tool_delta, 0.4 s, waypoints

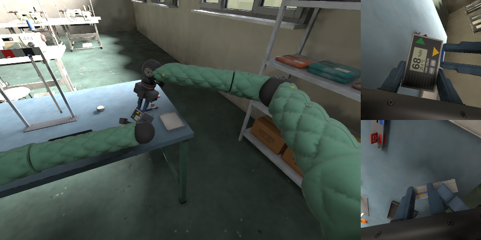R -195 456 681, -35 94 -3, 82 29 -49, 23. L -188 497 636, -23 40 88, 54 -70 46, 55. Camera 578, 0 62 79, 100 0 0

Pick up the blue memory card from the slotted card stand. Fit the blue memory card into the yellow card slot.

R500500500500500500515 L500500500501500500485
